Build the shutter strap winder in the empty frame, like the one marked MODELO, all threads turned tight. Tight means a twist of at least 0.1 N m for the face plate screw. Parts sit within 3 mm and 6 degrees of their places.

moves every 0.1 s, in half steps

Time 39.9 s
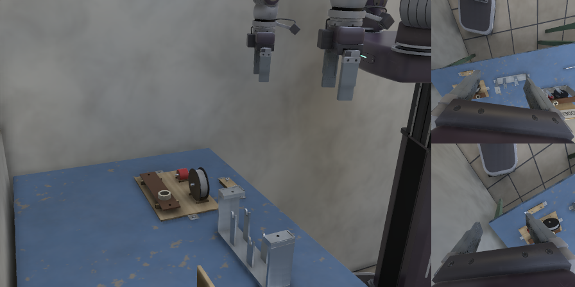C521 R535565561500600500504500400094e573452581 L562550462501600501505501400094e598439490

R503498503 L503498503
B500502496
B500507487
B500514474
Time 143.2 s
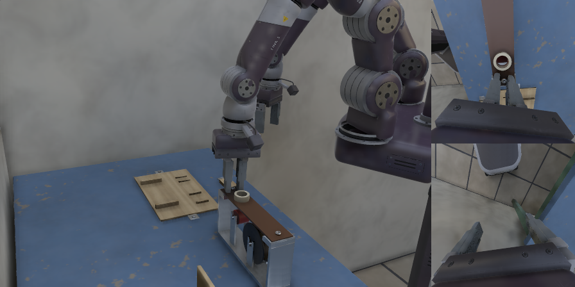C521 R545610577501600500443501418094e587497570 L512604457499600500404499473017e551490471

L503498500501388499500
L503498500500388500500
L503498500501388501500
L503498500501388501500
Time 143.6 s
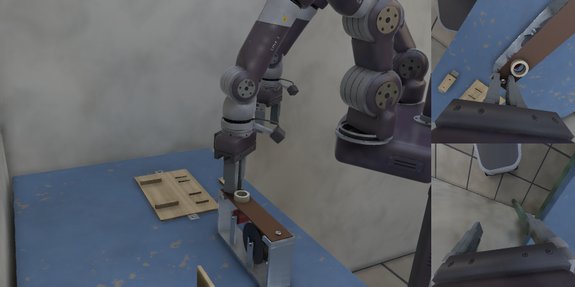C521 R545610577501600500443501418094e587497570 L513604457500600500455500411017e551490471

L503498500501388501500
L501498501501388501500
L503498500501390501500
L503498500500390500500
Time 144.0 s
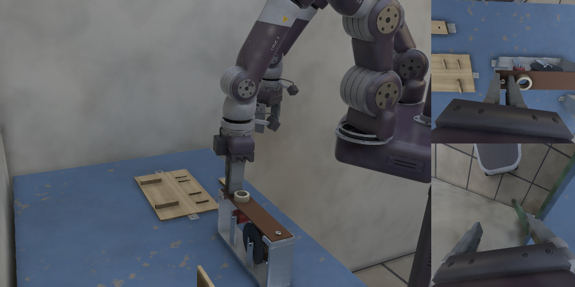C521 R545610577501600500443501418094e587497570 L513604457500600500537500407017e551490471

L503496500501388501500
L501496501501390501500
L503498500501388501500
L503498500501388501500
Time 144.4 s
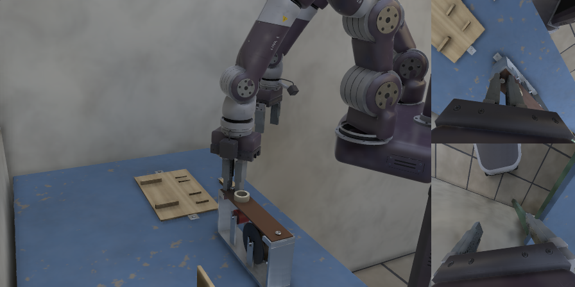C521 R545610577501600500443501418094e587497570 L512604457500600500593500464017e551490471

L503498500501388501500
L503498500501388501500
L503498500501388501500
L503498500501390501500
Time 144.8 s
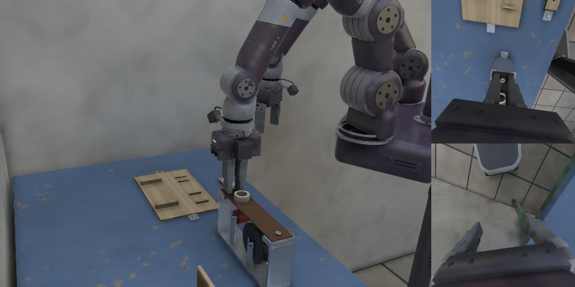C521 R545610577501600500443501418094e587497570 L513604457500600500589500545017e551490471

L503498503501390501500
L503498503501388501500
L503498500501390501500
L503498500500390500500
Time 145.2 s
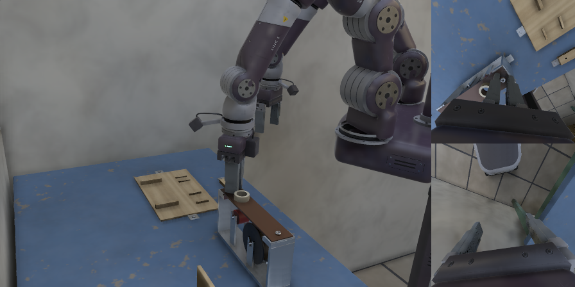C521 R545610577501600500443501418094e587497570 L513604457500600500527500596017e551490471

L503498500500402500483
L503498500500480500500
L503498500500564500500
L503498500500604500500
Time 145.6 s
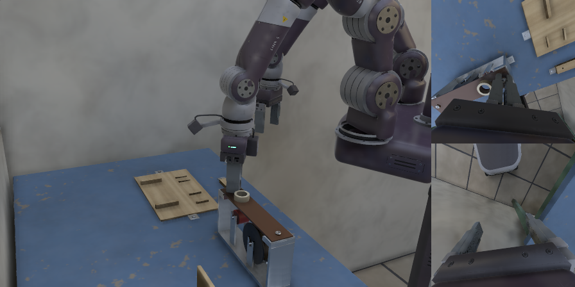C521 R545610577501600500443501418094e587497570 L513604457500600500530500595010e551490471

L501498501499612501500
L503498503497612500500
L503498503499612499500
L503498503500610497500
